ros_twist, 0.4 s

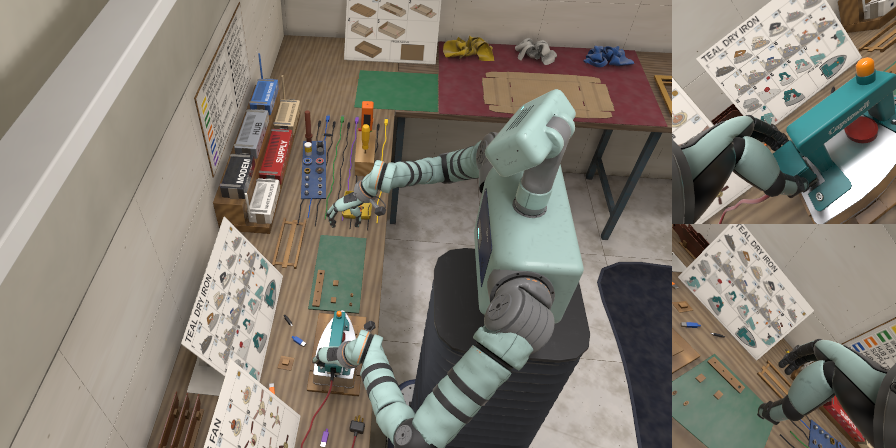R 403 -231 269, 0 0 -100, 100 2 0, 52, tips 13 7 105, 20 72 105, 5 72 106. L 404 122 111, -3 -21 -98, -100 2 2, 38, tips 13 -10 105, 20 -60 105, 5 -60 105. Base. Camera 292 877 1487, 8 -67 -74, -99 -11 -1

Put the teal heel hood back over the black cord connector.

right_twist: {linear: {x: 0.000, y: 0.000, z: 0.000}, angular: {x: 0.00, y: 0.00, z: 0.00}}
right_gripper: {position: 0.052}
right_thumb: {thumb_x: 0.000, thumb_y: 0.000, thumb_z: 0.000}
right_index: {index_x: 0.000, index_y: 0.000, index_z: 0.000}
right_middle: {middle_x: 0.000, middle_y: 0.000, middle_z: 0.000}
left_twist: {linear: {x: -0.001, y: -0.002, z: -0.035}, angular: {x: 0.00, y: 0.00, z: 0.00}}
left_gripper: {position: 0.023}
left_thumb: {thumb_x: 0.000, thumb_y: 0.000, thumb_z: 0.000}
left_index: {index_x: 0.000, index_y: 0.000, index_z: 0.000}
left_middle: {middle_x: 0.000, middle_y: 0.000, middle_z: 0.000}
cmd_vel: {linear: {x: 0.000, y: 0.000}, angular: {z: 0.000}}
